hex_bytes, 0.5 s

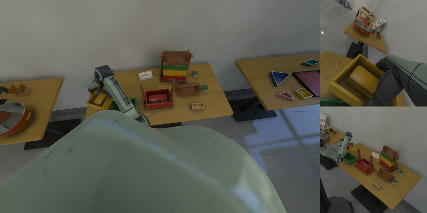R -420 646 434, -1 100 1, -96 -1 28, 115, tips 20 -15 146, 27 131 146, 5 129 149, -16 128 144. Head 43 63. Camera 1549, 0 89 46, 100 0 0

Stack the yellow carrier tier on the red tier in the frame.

96828D79180F7F2B930947ED7F67FC800800800800800800800800800800800
